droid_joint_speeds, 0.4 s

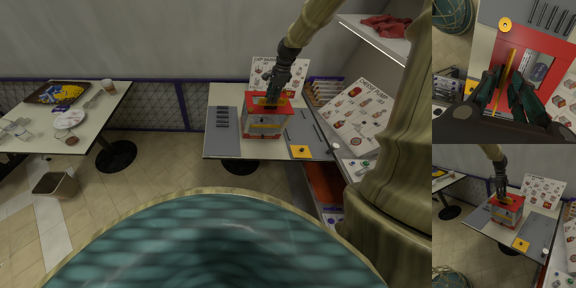R joints 143 3 -3 102 -1 -41 87, 753 -275 301, 0 0 -100, 100 -1 0, 26. Torso joints 678. Base. Camera 123 1 766, 58 1 -81, 1 -100 0

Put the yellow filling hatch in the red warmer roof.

[0.06, -0.01, 0.00, 0.00, 0.01, -0.06, 0.00, 0.77, 0.001, 0.000, 0.000, 0.000]
